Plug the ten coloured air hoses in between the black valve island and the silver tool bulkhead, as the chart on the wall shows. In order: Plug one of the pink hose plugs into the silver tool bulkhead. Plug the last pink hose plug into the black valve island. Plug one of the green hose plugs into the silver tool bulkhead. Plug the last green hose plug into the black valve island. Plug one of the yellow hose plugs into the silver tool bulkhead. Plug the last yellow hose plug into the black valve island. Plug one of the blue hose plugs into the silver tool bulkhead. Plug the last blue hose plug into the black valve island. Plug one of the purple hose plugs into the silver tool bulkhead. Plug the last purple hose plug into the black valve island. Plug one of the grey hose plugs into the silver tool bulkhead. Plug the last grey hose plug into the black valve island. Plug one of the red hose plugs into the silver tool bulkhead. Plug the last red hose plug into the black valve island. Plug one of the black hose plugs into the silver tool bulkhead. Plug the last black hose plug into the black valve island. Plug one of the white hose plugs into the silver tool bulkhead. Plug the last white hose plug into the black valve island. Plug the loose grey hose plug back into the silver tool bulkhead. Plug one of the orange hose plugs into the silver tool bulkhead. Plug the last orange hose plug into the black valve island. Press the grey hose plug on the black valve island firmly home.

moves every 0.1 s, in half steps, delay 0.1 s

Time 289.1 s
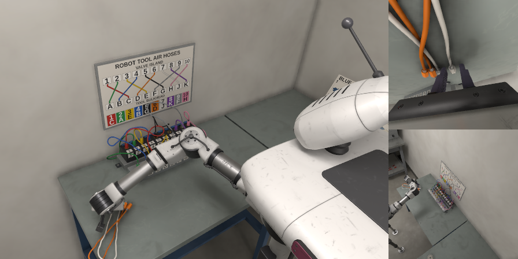C537 R430756455495580560400500491027e507671456

hold
hold
hold
hold
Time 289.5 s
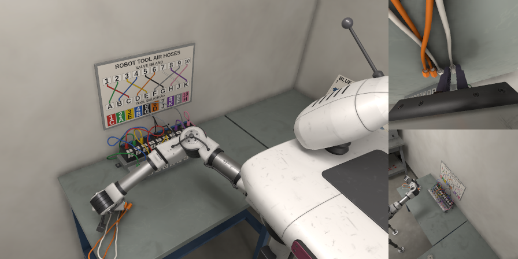C537 R431756455495580560400500491014e507671456

R500478500498504500500
R502454500494510500500
R504426498484520501500
R508408494476532501500
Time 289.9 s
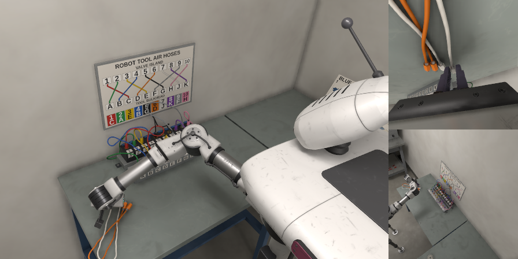C537 R431750454497582558400500496014e508668456

R517402487470544502500
R529406480466552506500
R537410474467554510500
R540412470469556512500
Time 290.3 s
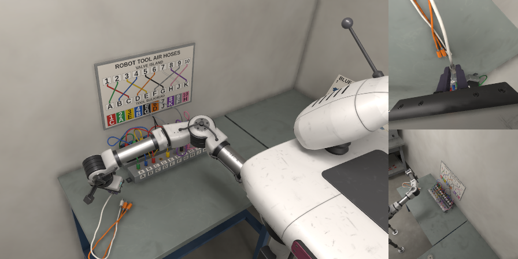C537 R435730451510592537404499528014e513661459

R542414466469556514500
R542414468471556518500
R542414468473556522500
R542414468475556523500
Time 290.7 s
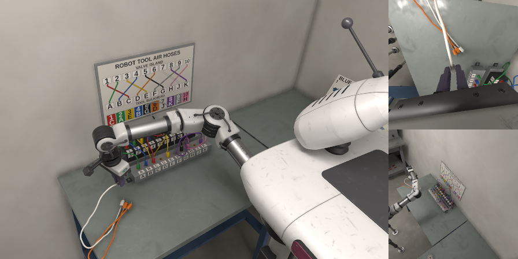C537 R444711445508599512423499564014e524654465

R542414466477556525500e580476532
R542414466480558527500e578496534
R540412468482556529500e574500530
R538410470486554531500e570504526
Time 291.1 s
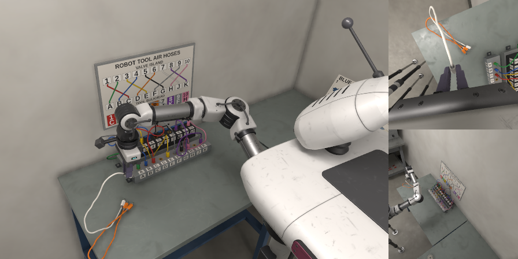C537 R453693438491600496455499589014e540649472

R531398476490550533500e563490514
R523390481492544533500e548488507
R515380487496540534500e536482500
R513376489498536534500e520484497
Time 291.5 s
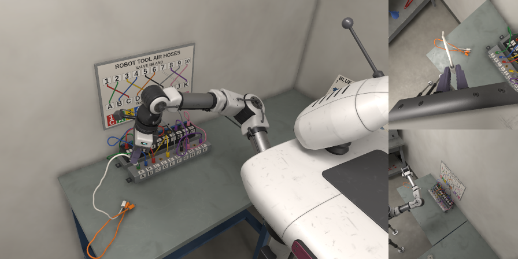C537 R459671433467594496488500599014e553648475

R511372489500536534500e512474491
R510372491502536532500e511460483
R510376491506534532500e501460480
R510384491506530530500e499458476
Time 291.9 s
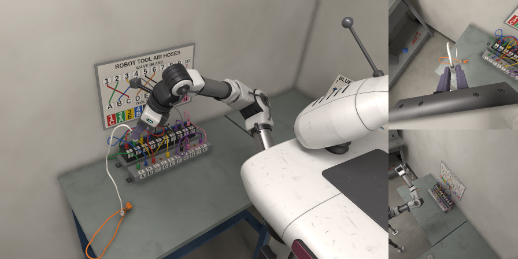C537 R462644431446584508515500599014e556642473

R508408494505524524500e505458476
R506434496505518518500e509462477
R502466498505510510500
hold
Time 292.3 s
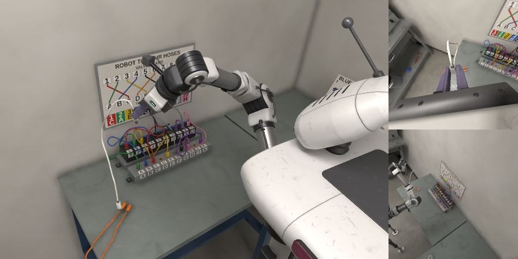C537 R463626430436574521531500595014e557634469

hold
hold
hold
hold
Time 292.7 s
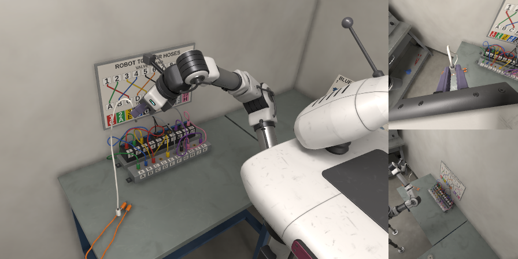C537 R463626430435573521531500595014e557633468

R500500500
hold
hold
hold
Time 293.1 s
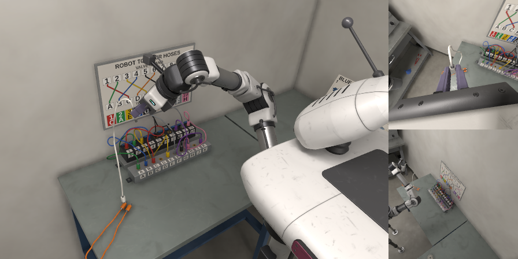C537 R463626430435573521531500595014e557633468

hold
hold
hold
hold
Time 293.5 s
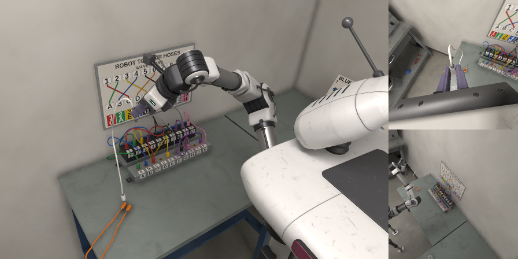C537 R463626430435573521531500595014e557633468

hold
hold
hold
hold
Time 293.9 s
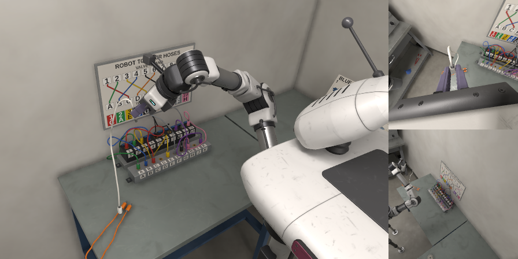C537 R463626430435573521531500595014e557633468

hold
hold
hold
hold
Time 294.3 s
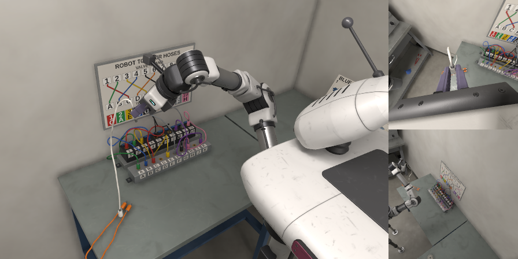C537 R463626430435573521531500595014e557633468

hold
hold
hold
hold
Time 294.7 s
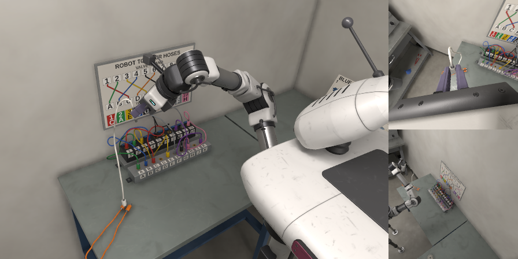C537 R463626430435573521531500595014e557633468

hold
hold
hold
hold
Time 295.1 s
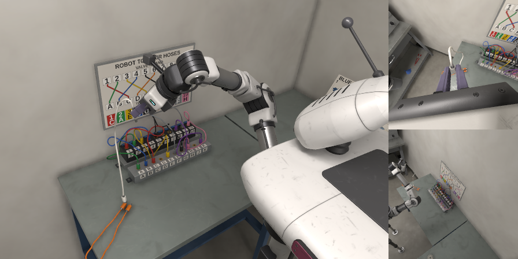C537 R463626430435573521531500595014e557633468

hold
hold
hold
hold
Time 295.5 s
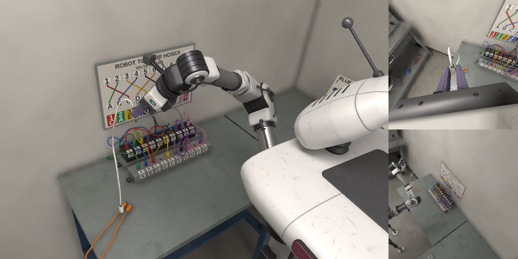C537 R463626430435573521531500595014e557633468

hold
hold
hold
hold
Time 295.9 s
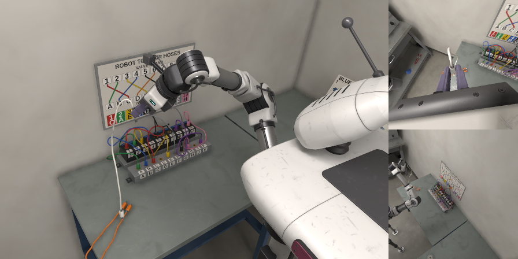C537 R463626430435573521531500595014e557633468

hold
hold
hold
hold
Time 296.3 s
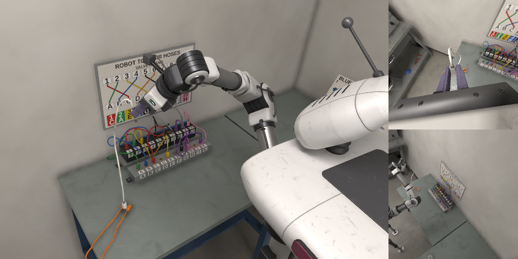C537 R463626430435573521531500595014e557633468

hold
hold
hold
hold
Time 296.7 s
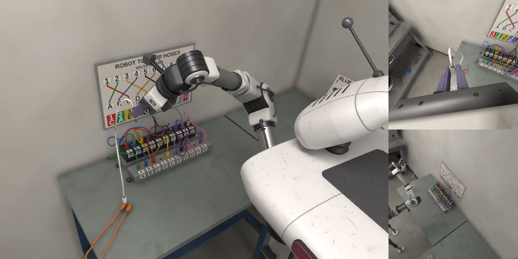C537 R463626430435573521531500595014e557633468

hold
hold
hold
hold
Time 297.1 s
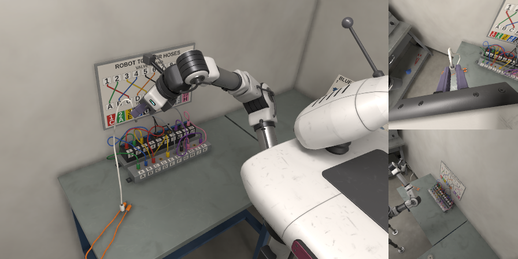C537 R463626430435573521531500595014e557633468

hold
hold
hold
hold
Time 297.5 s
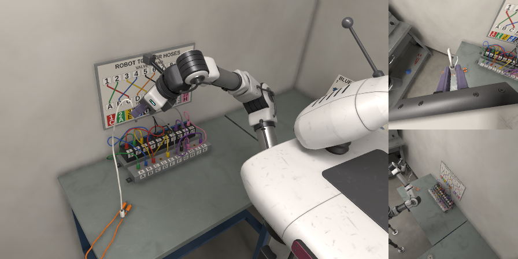C537 R463626430435573521531500595014e557633468

hold
R521504511500506500500
R545510521500514500500
R574518538500522500500
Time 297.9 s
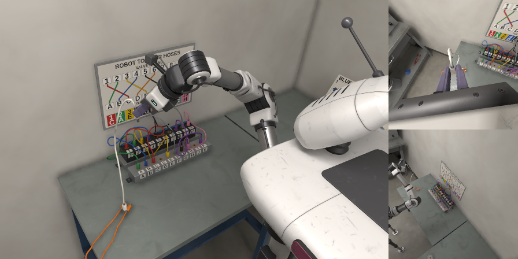C537 R466627432436573523534499594014e559633468

R595524547500530500500e575520518
R609530554500534500500
R615532558500534500500
R618530559498536498500
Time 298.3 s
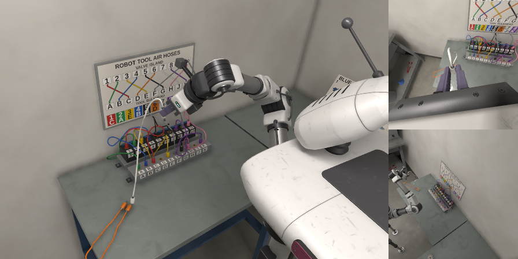C537 R483631440441573535550500586014e574636472

R618530559498536498500e621516485
R617532557500536498500e642504462
R617532557500536498500e640510452
R607536558500534500500e627518447
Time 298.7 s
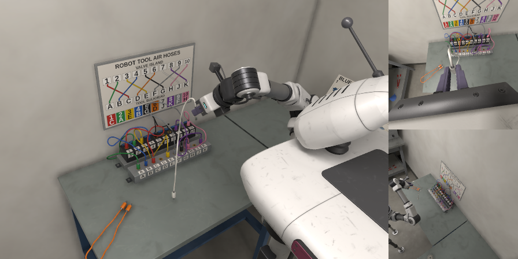C537 R510638455453573550573500569014e599641470

R594544563500530500500e619524439
R564560566500520498500e595532451
R534576572500512498500e561548479
R507586582
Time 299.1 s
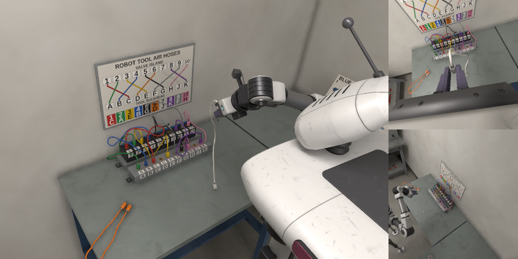C537 R527649468463573557584500554014e624646459

R493586591500500500500
R486576601
R484564609
R482560615502498500500
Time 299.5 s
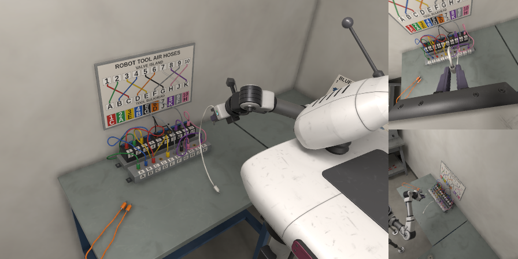C537 R526665485464574557585500553014e629659461

R485562617502496500500
R484568613
R484576607500498502500
R482584599500496502500
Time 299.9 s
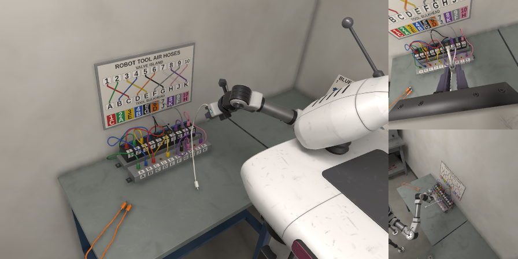C537 R522680512463574557584500555014e627670465

R483590593
R483600585502498500500
R482606575504498502500
R478608567508496504500
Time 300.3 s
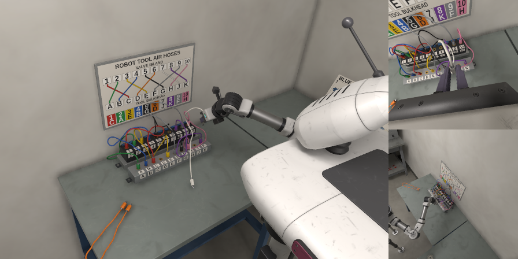C537 R518700530461573556582500557014e623682469

R473606562510496505500
R473598550512498507500
R476586535512500507500
R483574521508500506500
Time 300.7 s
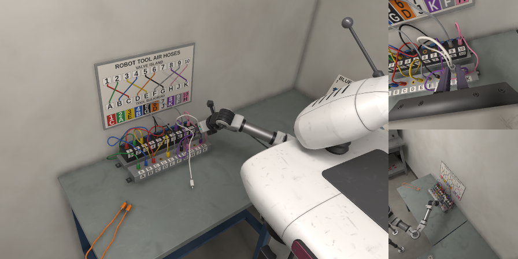C537 R513721542457568560581500558014e620696470

R491564511504500504500
R496550504
R498534502
R500516500
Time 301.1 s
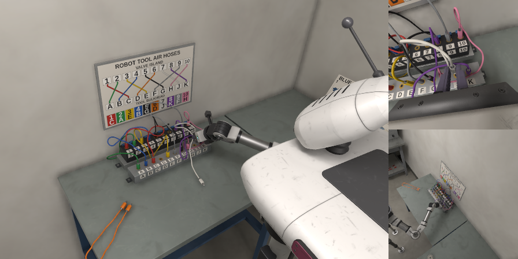C537 R511734544456565562581500558014e619706468

R500506500
hold
hold
hold
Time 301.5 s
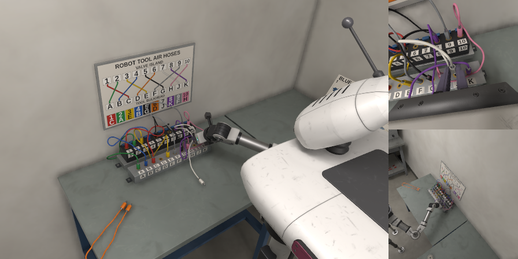C537 R511735544456565562581500558014e618707468

R500510500506500504500
R502518498510500505500
R502524498508500506500
R500524500
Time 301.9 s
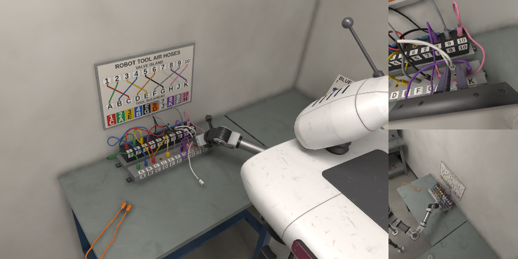C537 R512737544454561565582499558014e619711466

R498526500
R500524500
R498520498
hold
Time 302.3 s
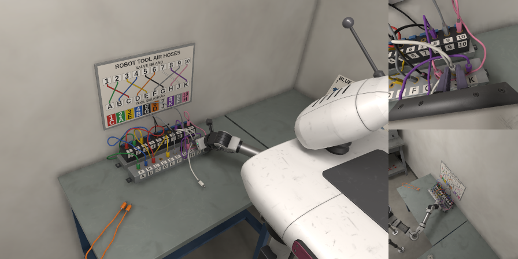C537 R512741544453559566582499558014e620715464

hold
R498522500
R498534500
R498542500
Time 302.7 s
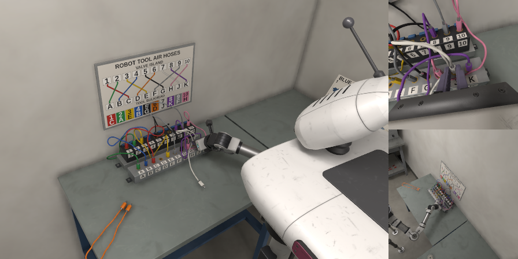C537 R512742544453558567581499558014e620716464

R498544500496500496500
R498540500
hold
hold
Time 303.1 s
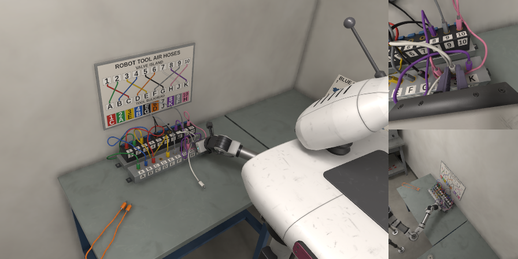C537 R512743544452556568581499558014e620719462

hold
R498516500
R498500500
R498496500
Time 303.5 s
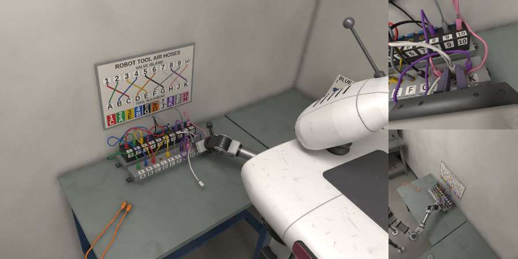C537 R512743544453558567581499558014e620718463

hold
hold
R500498500500500500510
R500500500
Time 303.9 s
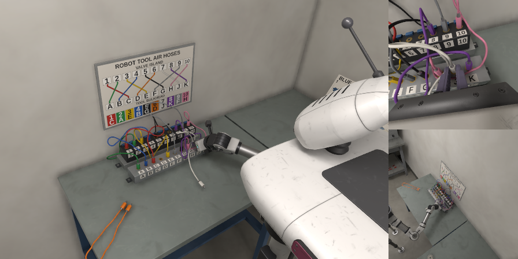C537 R512743544454560566582499558014e619716464

hold
hold
hold
hold
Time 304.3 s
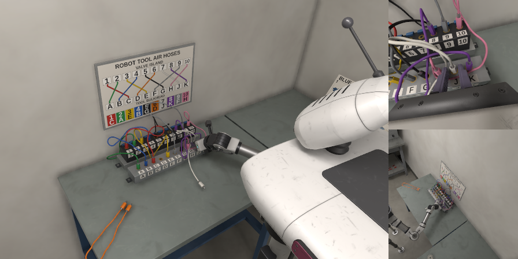C537 R512743544454560566581499558024e619716464

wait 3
R500502500
hold
R500502500
R500502500
hold
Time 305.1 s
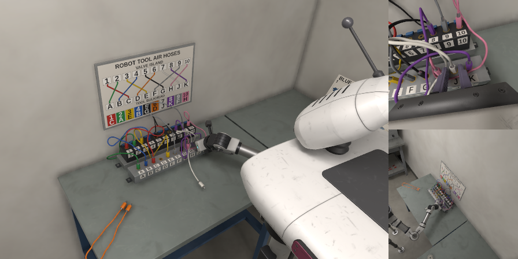C537 R512743544454560566581499558024e619716464

R500498498
R507484486498500500500
R516466471496500498500
R523442455488500493500e530446502
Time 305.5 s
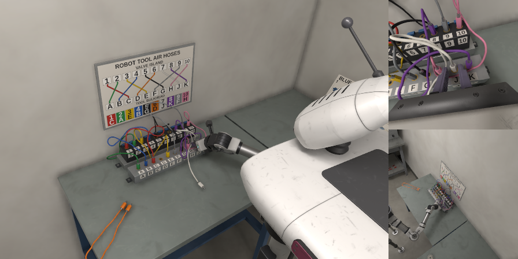C537 R513741542454560565582500558024e620716464

R525428439479500487500e527418513
R520438425467500478500e507404526
R513460417458500470500
R505488410450498465500
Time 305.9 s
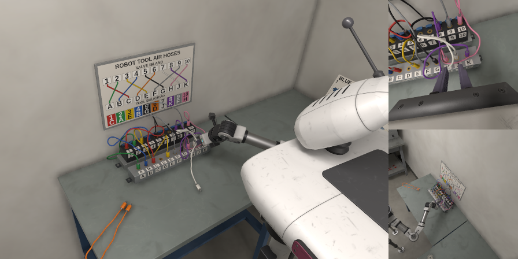C537 R518729528462576553582500558024e624702466

R499512406446498463500
R497528404444500461500
R497536404444500459500
R497542406444500461500
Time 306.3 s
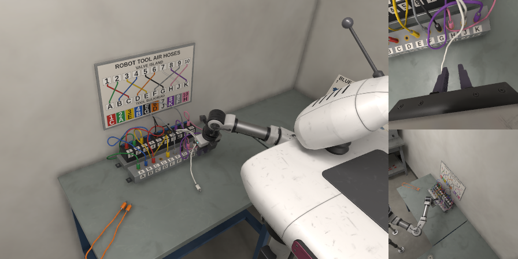C537 R518732509486597520581500559024e615689474

R497544412448500463500e434490530
R498536430458500470500e443478523
R499524450471500480500e461480516
R501514474483500489500
